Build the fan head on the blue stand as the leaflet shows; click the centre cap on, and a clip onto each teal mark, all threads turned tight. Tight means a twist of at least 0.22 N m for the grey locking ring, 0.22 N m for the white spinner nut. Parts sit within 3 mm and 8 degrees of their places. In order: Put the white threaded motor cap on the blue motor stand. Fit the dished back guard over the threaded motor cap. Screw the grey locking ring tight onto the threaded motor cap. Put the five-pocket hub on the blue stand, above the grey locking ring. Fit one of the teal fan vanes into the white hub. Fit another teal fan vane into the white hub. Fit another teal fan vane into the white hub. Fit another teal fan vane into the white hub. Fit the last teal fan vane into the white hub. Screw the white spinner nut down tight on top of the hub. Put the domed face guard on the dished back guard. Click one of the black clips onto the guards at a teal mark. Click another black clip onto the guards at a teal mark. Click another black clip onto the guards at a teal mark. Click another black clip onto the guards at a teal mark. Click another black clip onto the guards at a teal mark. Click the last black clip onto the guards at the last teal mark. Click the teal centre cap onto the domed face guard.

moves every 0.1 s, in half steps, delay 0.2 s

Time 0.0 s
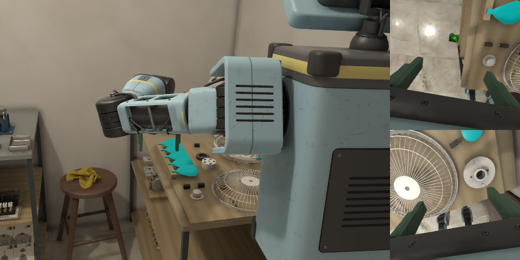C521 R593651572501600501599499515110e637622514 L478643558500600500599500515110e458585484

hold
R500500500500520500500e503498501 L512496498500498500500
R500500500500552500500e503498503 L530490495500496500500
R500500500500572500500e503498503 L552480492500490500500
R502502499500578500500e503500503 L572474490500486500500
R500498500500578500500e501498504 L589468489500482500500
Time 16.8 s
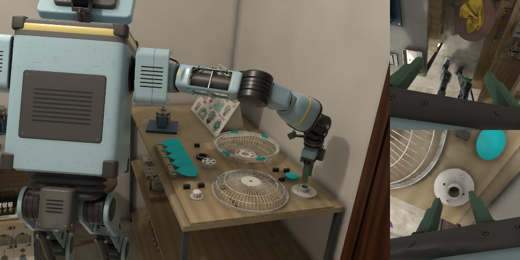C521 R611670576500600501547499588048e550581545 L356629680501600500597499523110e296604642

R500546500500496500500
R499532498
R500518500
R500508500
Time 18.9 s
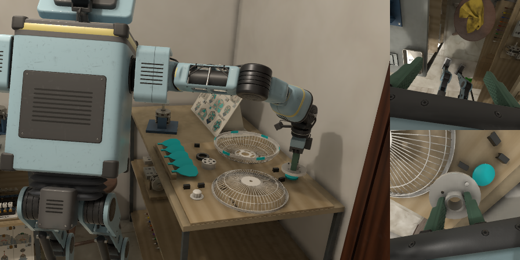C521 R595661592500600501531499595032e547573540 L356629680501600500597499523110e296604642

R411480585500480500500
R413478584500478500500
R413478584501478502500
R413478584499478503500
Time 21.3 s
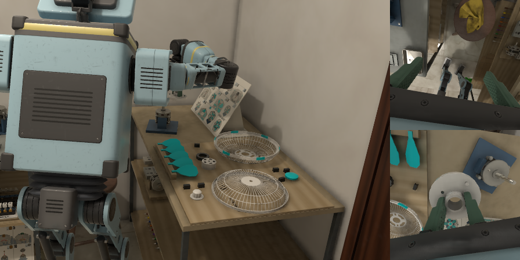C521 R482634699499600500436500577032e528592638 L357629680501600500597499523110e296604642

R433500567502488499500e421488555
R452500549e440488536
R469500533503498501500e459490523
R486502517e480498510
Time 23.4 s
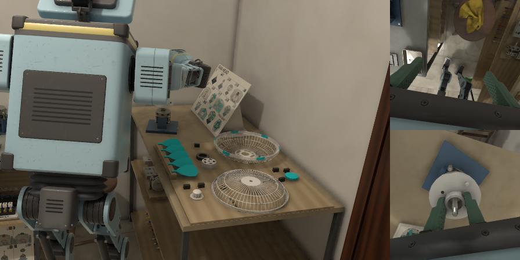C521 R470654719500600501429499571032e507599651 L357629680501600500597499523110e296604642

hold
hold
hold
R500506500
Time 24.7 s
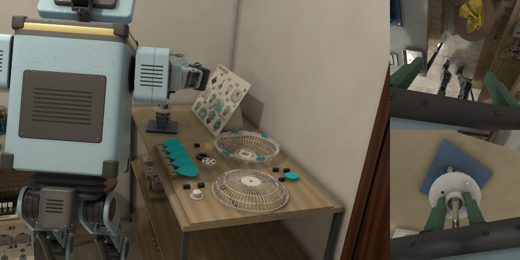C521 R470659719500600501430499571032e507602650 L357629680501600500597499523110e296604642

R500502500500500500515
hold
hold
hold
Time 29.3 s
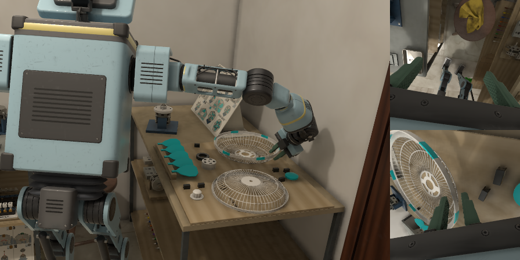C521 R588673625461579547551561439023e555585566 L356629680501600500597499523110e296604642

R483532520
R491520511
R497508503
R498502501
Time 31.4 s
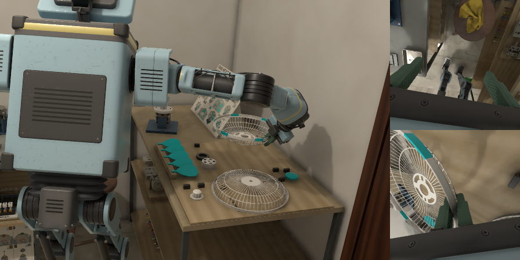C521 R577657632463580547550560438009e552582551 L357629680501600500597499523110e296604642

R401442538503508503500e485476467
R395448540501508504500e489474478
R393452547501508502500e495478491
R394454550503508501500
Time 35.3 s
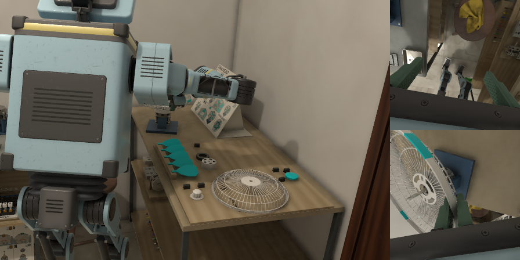C521 R481650692479580555532559426009e548600607 L357629680501600500597499523110e296604642

R499500496504500501500
R496500493506500500500
R498504492
R499506498
R501508502502500499500
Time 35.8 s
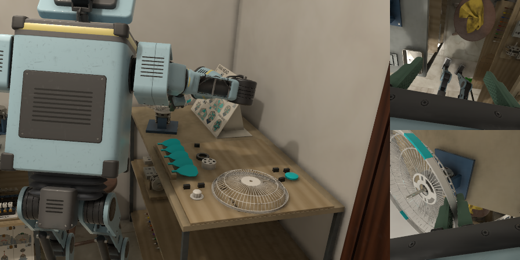C521 R480650691479579557532561428009e548601606 L357629680501600500597499523110e296604642

R500506506
R500504506
R500504506
R500502500
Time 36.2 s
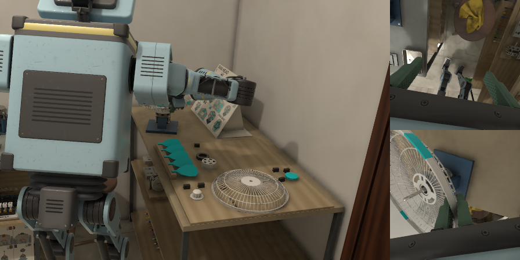C521 R481652692479579557533561427009e548601607 L357629680501600500597499523110e296604642

R499502498
R499502498
R499506498
R500508500
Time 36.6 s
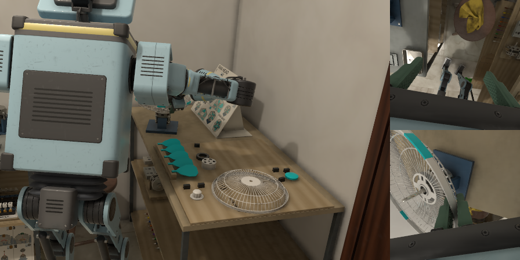C521 R481653692479579557533561428009e548602607 L357629680501600500597499523110e296604642

R500508500
R500508500
R500506500
R500504500e501494502
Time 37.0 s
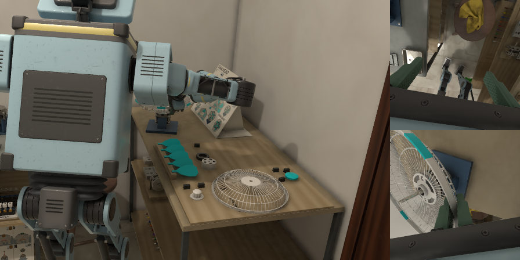C521 R481655692479579557533561428009e548603607 L357629680501600500597499523110e296604642

R500500500
hold
hold
R500498500500500500514
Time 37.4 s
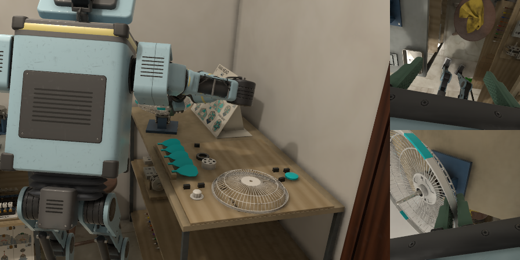C521 R481656692479579557533561427009e548602607 L357629680501600500597499524110e296604642

hold
R500500500
hold
R503494495
R506480486
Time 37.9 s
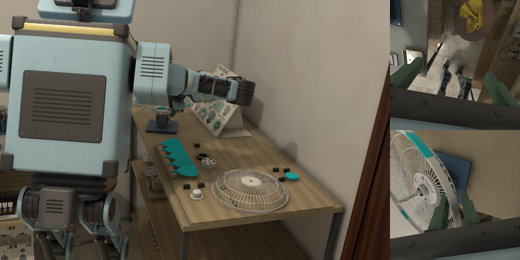C521 R481656692479579557533561427023e548602607 L357629680501600500597499523110e296604642

R509468476
R511460469
R510460472
R506468479
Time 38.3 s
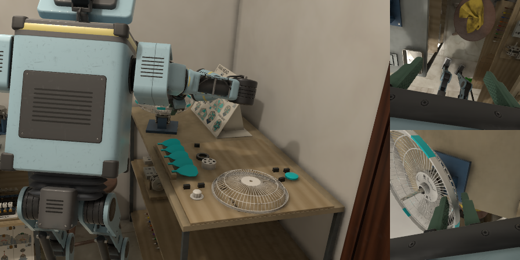C521 R482651688479579557533561427023e550598603 L357629680501600500597499523110e296604642

R504482486
hold
hold
hold
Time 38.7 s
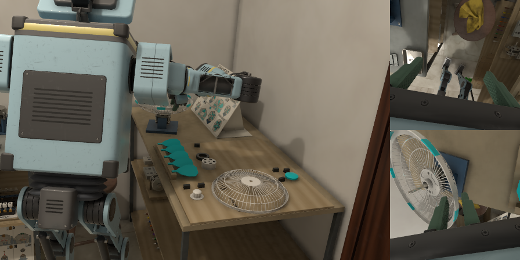C521 R484645684479579557533561427023e552595600 L357629680501600500597499523110e296604642

B500500498
B499500493
B498500486
B497500479
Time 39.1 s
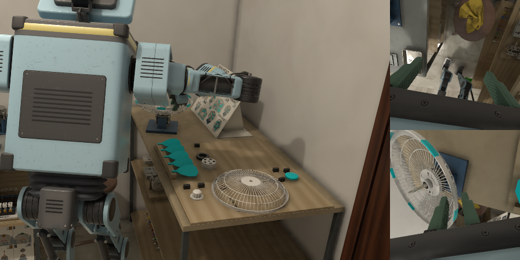C521 R485645683480579557532561427023e552596598 L357629681501600500597499523110e296604643

B497500471
B496500464
B495501458
B494501452
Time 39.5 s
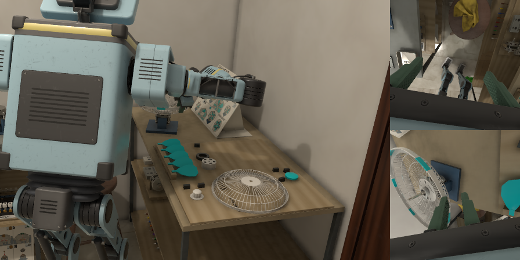C521 R496645673486579559525561424023e554596585 L369629683501600500599499513110e303604651

B494500446
B493500440
B493501435
B492501431
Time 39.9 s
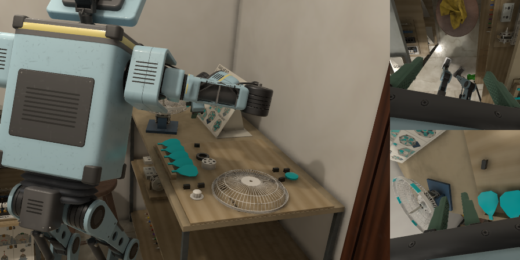C521 R513645654496579561511561421023e555596558 L390629686501600500600499496110e319604664

B491501426
B491501423
B491501421
B491501419
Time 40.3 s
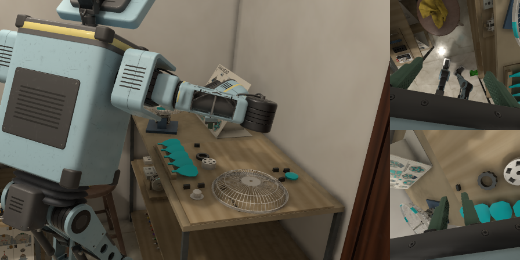C521 R530645624510579560493561421023e550596523 L417629683501600500596499473110e342604678

B491501418
B491501417
B490501417
B490501418
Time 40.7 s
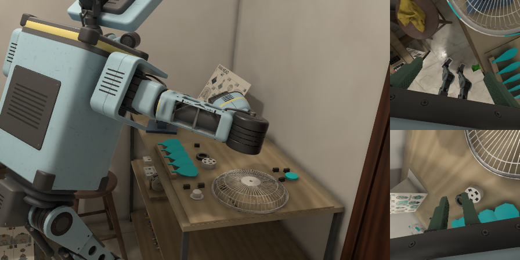C521 R540645592523579556476561424023e534596485 L443629675500600499588499453110e372604687

B491501420
B491501421
B491501423
B492501426
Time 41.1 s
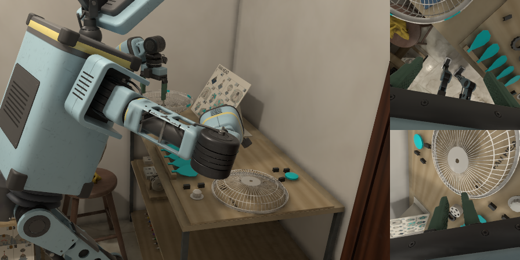C521 R542645551537579548456561434023e510595452 L471629657500600499572499430110e403604688

B492501431
B492501436
B493501440
B494500445
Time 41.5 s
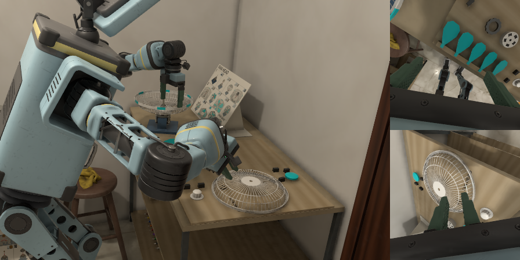C521 R536645524545579540445561443023e483596430 L486629641500600499558499418110e429604683

B495500452
B495500458
B496500465
B497500471
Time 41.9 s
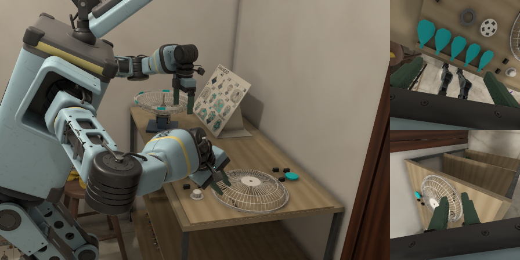C521 R529645503551579533437561452023e462596418 L497629626500600499545499411110e446604676

B497501478
B498500486
B499500493
hold
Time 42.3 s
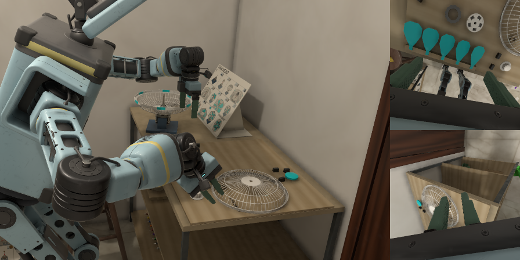C521 R524645493553579529433561457023e452596413 L501629618500600499538499408110e454604672

hold
L509518510500494500462e494496506
L521540519500484500500e488490514
L532560530500472500500e486488517
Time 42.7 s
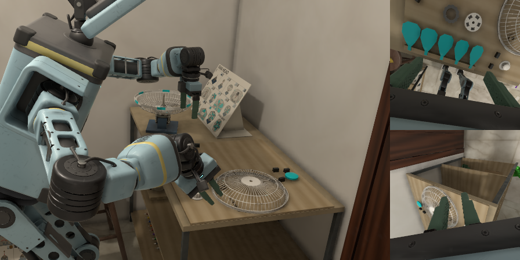C521 R524645493553579529433561457023e451595413 L502631619500600499540499408103e454604673

L542578539500460500500e487504511
L547588544500450500500e490522501
L549592543500446500500
L544588539502450499500
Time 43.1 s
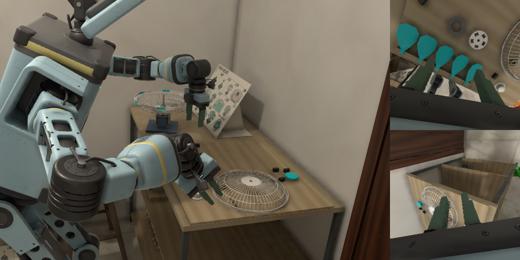C521 R524645493553579529433561457023e451595413 L510647627500600499564500423072e451604675

L535580531501458497500
L524570522501466497500
L517562515499476498500
L511548507499486498500
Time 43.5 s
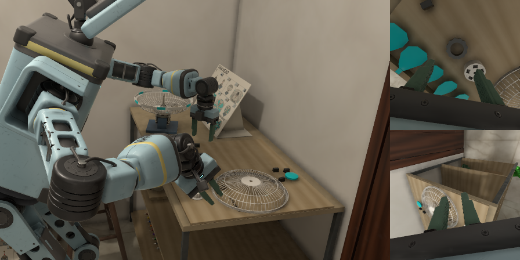C521 R524645493553579529433561457023e451596413 L518666634500600500586500450072e451611672

L503532501
L500514500500498500500
hold
L500500500
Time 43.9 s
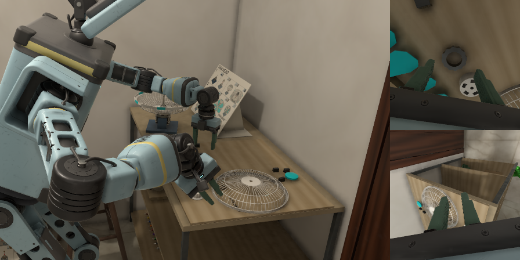C521 R524645493553579529433561457023e451596413 L519672635500600500589500454072e451615671

hold
L500504500
L498520501500496500500
L498538501500490500500
L500544500500490500500
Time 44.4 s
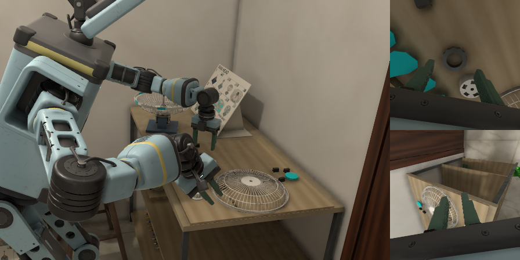C521 R524645493553579529433561457023e451595413 L519674635500600500589500455072e450615670

L500542500500494500500e500510494
L500530500
L500518500
hold
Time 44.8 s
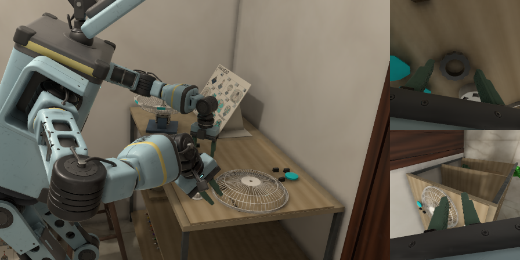C521 R524645493553579529433561457023e451595413 L519682635500600500591500459072e450618669

hold
L500500500500500500460
L500500500500500500460
L500500500500500500460
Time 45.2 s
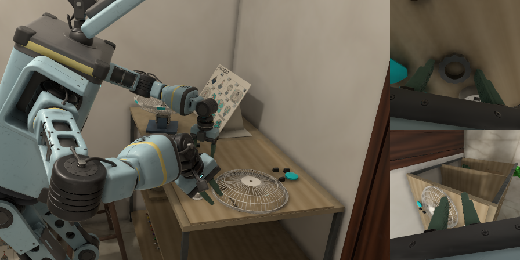C521 R524645493553579529433561457023e451595413 L519683635500600500591500459064e450619669

L500500500500500500460
L500500500500500500490
L500500500500500500490
L500500500500500500490
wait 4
L500476500
L499452503500498500500
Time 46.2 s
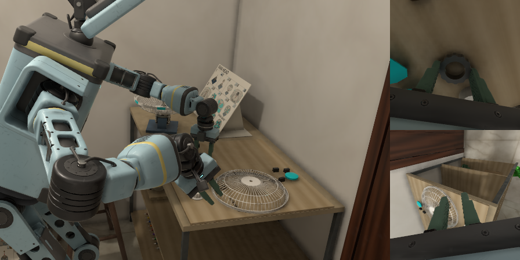C521 R524645493553579529433561457023e451595413 L519683635500600500591500459052e450619669

L495436510500490500500
L488430516500482500500
L476426537500470500500
L465426555500460500500
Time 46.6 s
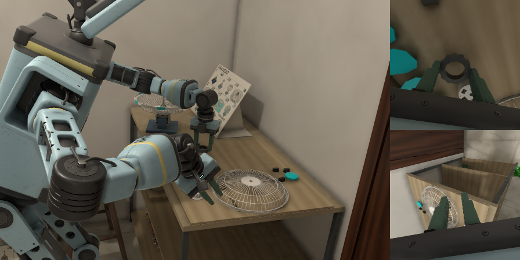C521 R524645493553579529433561457023e451595413 L517669637501600500595500468052e449614672

L454426573500450500500e447460552
L447430584501442502500e441458552
L444430589499436503500e434458550
L444432589498434501500
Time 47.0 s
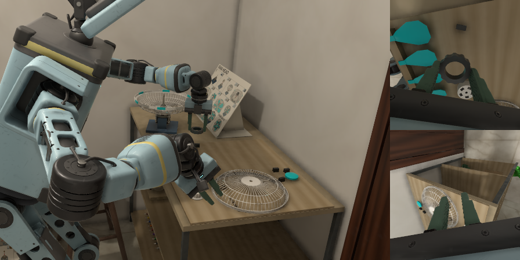C521 R524645493553579529433561457023e451595413 L506653654500600500600500508052e438606683

L443436592500432500500
L442446594501432502500
L440460597501432502500
L436472602500430500500
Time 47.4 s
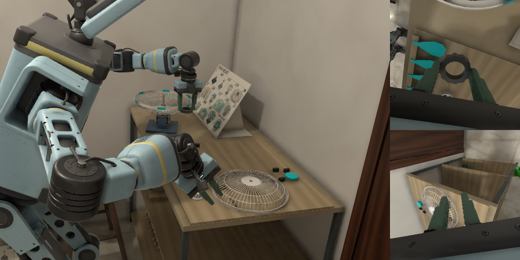C521 R524645493553579529433561457023e451596413 L495641672500600500586500551052e422598692

L435486605500434500500
L435494607500436500500
L435500605500440500500
L436500602500448500500
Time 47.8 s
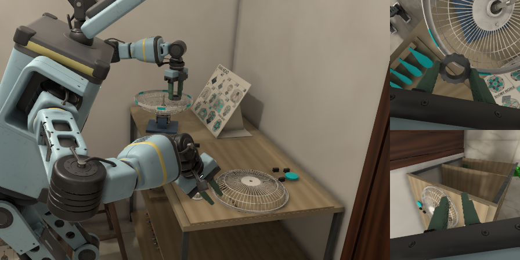C521 R524645493553579529433561457023e451596413 L481637695500600500550500587052e404589696

L442498594500458500500
L451500578503468501500
L466500553503480501500
L481500531
